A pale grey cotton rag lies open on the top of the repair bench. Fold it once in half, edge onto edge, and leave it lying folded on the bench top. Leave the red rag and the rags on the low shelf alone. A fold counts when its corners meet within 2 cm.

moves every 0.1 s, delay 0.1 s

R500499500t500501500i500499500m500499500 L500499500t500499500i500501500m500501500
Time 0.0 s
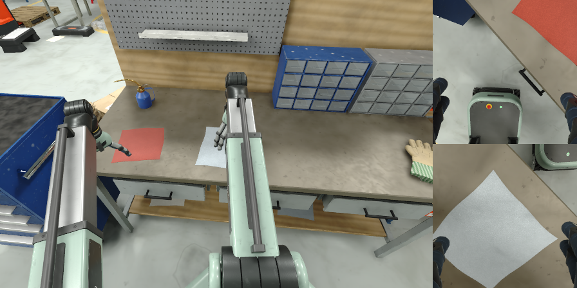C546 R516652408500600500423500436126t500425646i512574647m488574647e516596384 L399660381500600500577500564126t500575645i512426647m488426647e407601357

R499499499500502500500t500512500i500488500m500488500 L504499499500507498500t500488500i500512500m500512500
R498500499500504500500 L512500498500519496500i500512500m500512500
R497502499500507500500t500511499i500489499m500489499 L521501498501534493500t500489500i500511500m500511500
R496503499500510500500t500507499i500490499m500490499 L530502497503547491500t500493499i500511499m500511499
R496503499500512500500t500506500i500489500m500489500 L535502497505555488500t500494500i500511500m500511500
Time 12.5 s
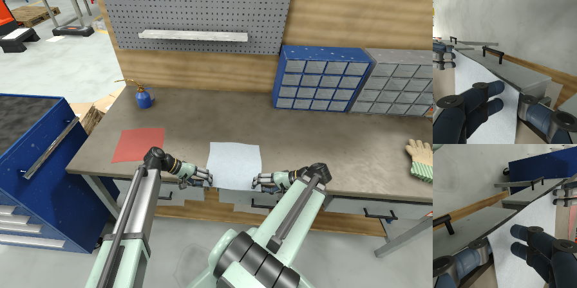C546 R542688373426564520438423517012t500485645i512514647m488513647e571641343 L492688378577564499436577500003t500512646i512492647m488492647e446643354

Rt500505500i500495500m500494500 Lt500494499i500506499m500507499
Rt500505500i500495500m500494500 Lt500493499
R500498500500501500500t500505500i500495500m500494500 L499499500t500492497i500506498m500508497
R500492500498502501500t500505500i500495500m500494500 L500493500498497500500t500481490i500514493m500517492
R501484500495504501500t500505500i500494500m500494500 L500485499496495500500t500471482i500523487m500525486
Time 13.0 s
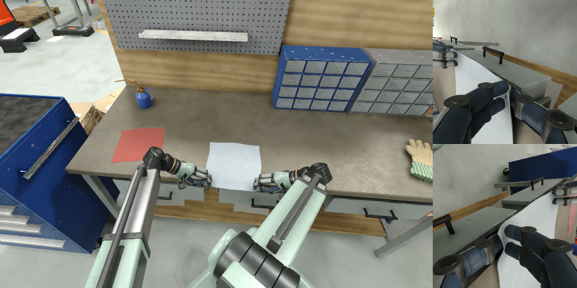C546 R542687373426564520438423517000t500491646i512507647m488506647e571641342 L491687378577564499436577500000t500509647i512496648m488494649e446643353

R500475499492506502500t500507499i500493499m500494499 L501476499493492500500t500468479i500525485m500528484
R500471499491508502500t500508496i500493497m500492496 L500472499491490500500t500470480i500523486
R499477499t500520489i500484492m500482491 L500477499493492500500t500473482m500522487
Rt500530481i500476486m500474485 L499486499
R499495500499501501500t500532479i500474485m500473484
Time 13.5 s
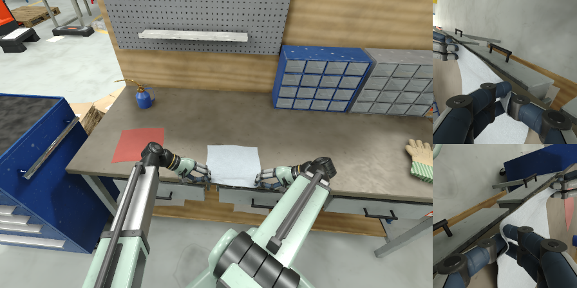C546 R542679373426565520441424529000t500493646i512505648m488504648e571634342 L492679377576565502436576487000t500504645i512500646m488499646e446636352

R500498500
hold
L499499500
hold
L499499500499500500500
R500494500496503501500 L499494500496497500500
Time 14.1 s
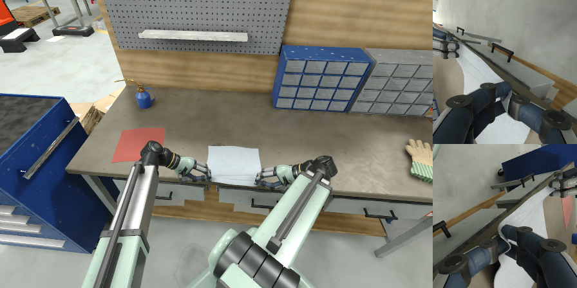C546 R542678373426564520442424530000t500495646i512504647m488503648e571634342 L492678377576564502436576485000t500504645i512500646m488499646e446635351

R500487499491508502500 L499488500491492499500
R499479499485513504500 L499480499485485499500
R499474499480518505500 L499474498479480499500t500474482
R500473500476521507500 L500472498474476499500
R501474500472524508500 L500473498471473499500
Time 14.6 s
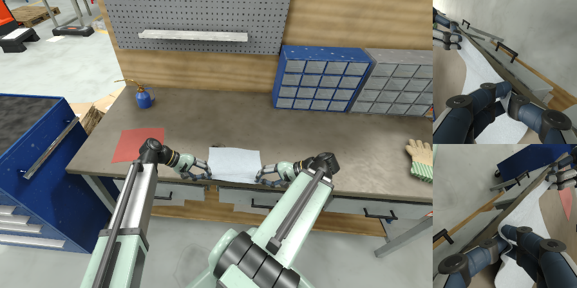C546 R542673373426564520450427547000t500495646i512504647m488503648e571630342 L492673377577564503440573466000t500503644i512500646m488500646e446631351

R502478500469527509500 L500478498468470498500
R502482500466530509500 L499482498465467498500
R500488503463533510500 L500488503461464497500
R500493509460535511500 L500493511458460496500
R501499522456537512500 L501500525454455495500
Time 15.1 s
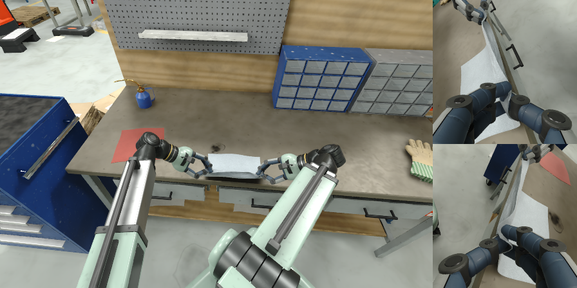C546 R543664373426564520484454587000t500496645i512504647m488502647e572623342 L492664377576564506468546417000t500503644i512500646m488500646e447624348

R503505535452539513500 L503505538451450494500
R504508540455537512500 L503509542454453493500
R504510536462531510500 L502510538461460494500
R502507524475521506500 L501507525474472495500
R501504513487512503500 L499504513
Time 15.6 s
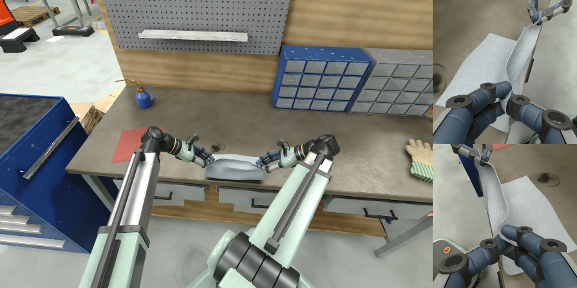C546 R544666385425564518535515593000t500496645i512504647m488501647e574625354 L494666390576564513529486405000t500503644i512500646m488501646e448625357

R501501504495505501500
hold
hold
hold
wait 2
R501503507493504501500 L498504507493495499500
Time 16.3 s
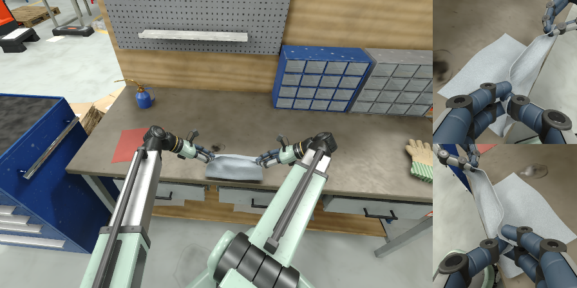C546 R544667388425564518543526586000t500496645i512504647m488501647e575626357 L494667394575564516541474412000t500503644i512500646m488501646e449627359

R502508515486510503500 L499509515486489498500
R503515525476517505500 L500516525476479495500
R504521530470522506500 L500521530470470494500
R504524531466525506500 L499524530466464492500
R503525529465527506500 L499526528465462492500
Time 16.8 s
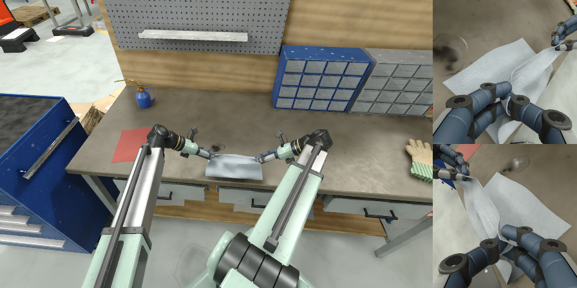C546 R545673396425564515556550566000t500496645i512504647m488500647e576629365 L495673401575564516557450435000t500503644i512500646m488501646e449630365

R503524524464528506500 L499525523465463491500
R503522518465529506500 L498522518466465491500
R502517512470525505500 L498516511470471492500
R501511506476520504500t500528481 L498511506476478494500
R501505502485513502500 L498505502485487496500
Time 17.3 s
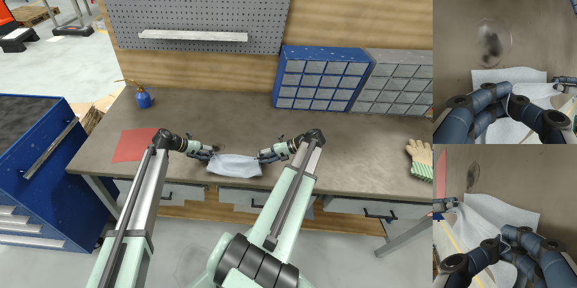C546 R546682405424564513565575512000t500497645i512504647m488499646e579638375 L495682410574564522566425496000t500503644i512500646m488501646e450639371

hold
hold
R500499499 L498499499500499500500
hold
hold
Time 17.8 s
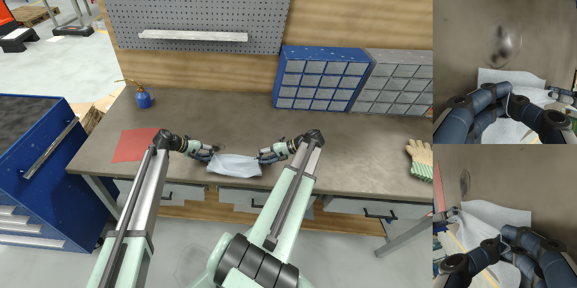C546 R546683405424564513565576499000t500497645i512504647m488499646e579639376 L495683410574564522564424509000t500503644i512500646m488501646e450640372

hold
R500498499t500524484i500479488m500482489 L498499500t500478485i500518489m500517489
R500497499t500509493i500492494m500496495 L498498500t500492494i500504496m500503496
Rt500491499i500508498m500513499 Lt500510500i500488500m500487500
Rt500485501i500514500m500518501 Lt500516502i500484501m500484501
Rt500483502i500514500m500521501 Lt500519503i500480502m500480502
R501498500t500486502m500516501 L498498499i500486501
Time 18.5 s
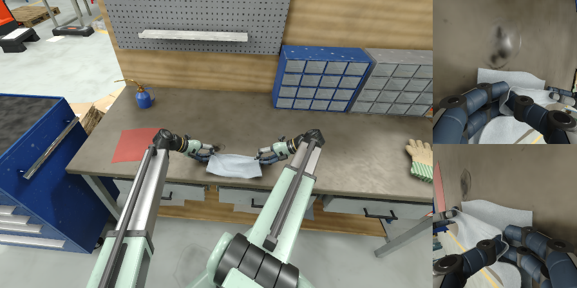C546 R546682405425564513565576499000t500491644i512510646m488506645e579638376 L495683410573564522564424509000t500510644i512493645m488492645e450639372

R504499501t500495500i500504500m500506500 L494499500t500504500i500494500m500494500
R510499501501499500500t500501500m500501500 L489499501501501500500t500499500i500499500m500499500
R517499500t500502500i500499500m500499501 L482499501
R521498499 L477499500i500501500
R522498495500500500500 L475498496500500500500i500501500
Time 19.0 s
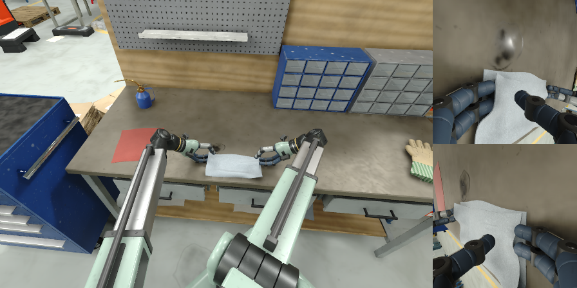C546 R549682405424564513565576500021t500480645i512519646m488518646e581638377 L492682410573564522564424508021t500520645i512481646m488482646e448639372

R522496491499501500500 L475496491499499500500
R520488485 L475488485
R520477481 L475477481
R521463476 L473463478
R521453474 L473453476
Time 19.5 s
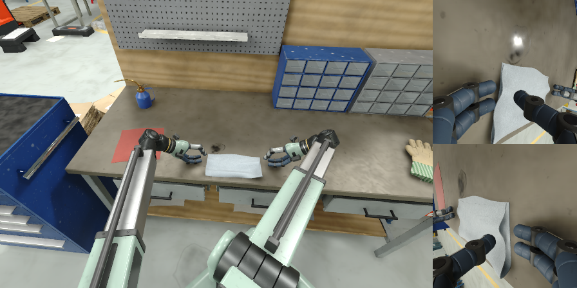C546 R558679402424564513565576499020t500481645i512518646m488518647e589636374 L482679407573564522564424509020t500519645i512482646m488482646e439637368

R519451476 L476452477
R515458480 L480459481
R509472487501500500500 L487473488
L493486494
hold
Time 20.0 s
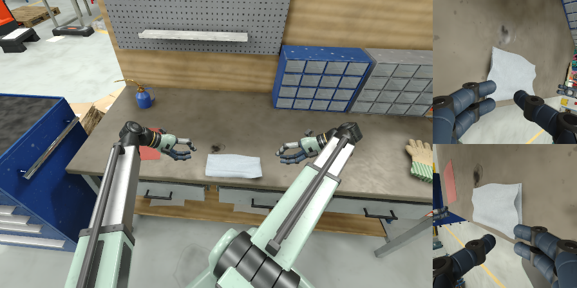C546 R566663393425564513565576499020t500481645i512518646m488518647e595622366 L473663398573564523564424509020t500519645i512482646m488482646e432622360

hold
hold
R483507497
R465515494500499500500
R446525491
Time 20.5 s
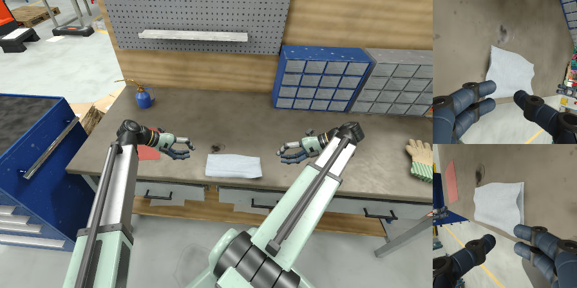C546 R564663392425564514565576500020t500481645i512518646m488518647e595622365 L473662398573564522564424509020t500519645i512482646m488482646e432621360

R440530489
R447533491
R461533493499501500500
R477533496
R488531498
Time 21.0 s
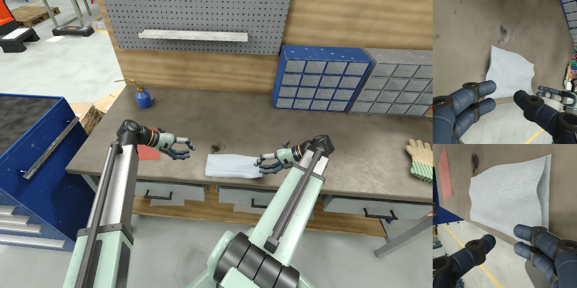C546 R544676389424564513565576500020t500481645i512518646m488518647e576631361 L473662398573564522564424509020t500519645i512482646m488482646e432621360

R494524500
hold
R500497500
R503483499
R509470499501500500500m500504501
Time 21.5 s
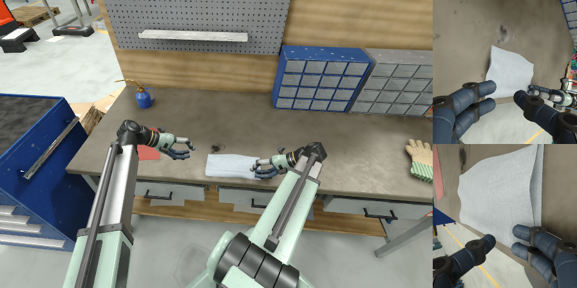C546 R542682389425564513565576499019t500481645i512517646m488516646e574638360 L473662398573564522564424509020t500519645i512482646m488482646e432622360

R518461499502499500500m500502500
R534458500m500501500
R548459501
R553466501499500500500
R548473500499501500500
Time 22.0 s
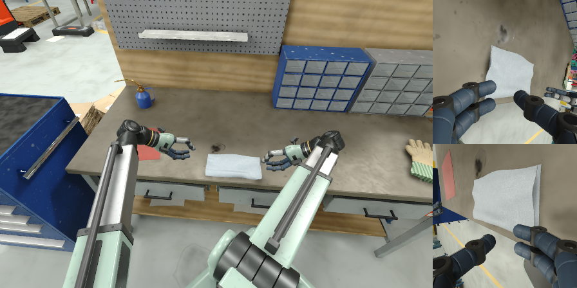C546 R554667389425564514565576501020t500481645i512518646m488518647e582627361 L473662398573564522564424509020t500519645i512482646m488482646e432621360

R531484500
R516491500
R504497500
hold
hold
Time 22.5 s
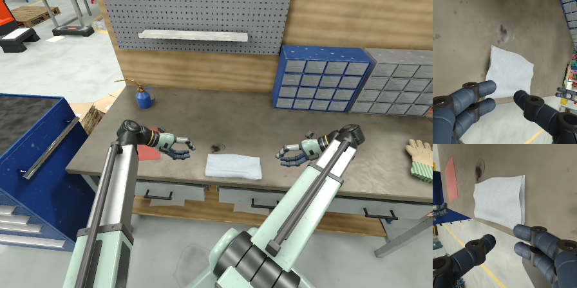C546 R564662389425564514565576499020t500481645i512518646m488518647e593622362 L473662398573564522564424509020t500519645i512482646m488482646e432621360

hold
hold
hold
hold
hold
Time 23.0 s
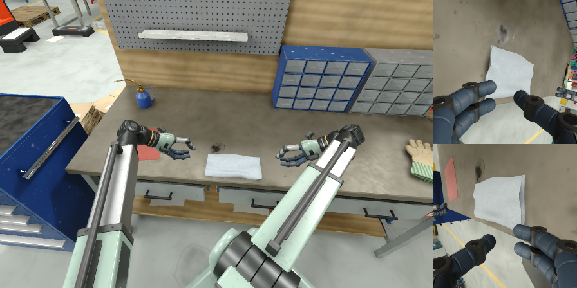C546 R564662389425564514565576499020t500481645i512518646m488518647e593622362 L473662398573564522564424509020t500519645i512482646m488482646e432621360

hold
hold
hold
hold
hold
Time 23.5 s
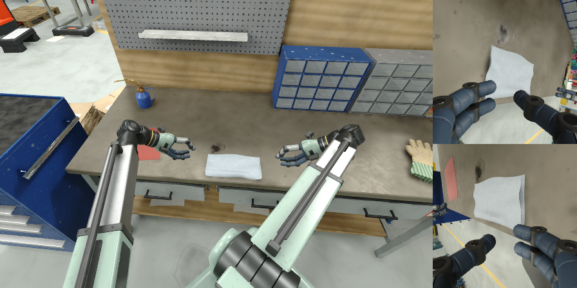C546 R564662389425564514565576499020t500481645i512518646m488518647e593622362 L473662398573564522564424509020t500519645i512482646m488482646e432621360

done
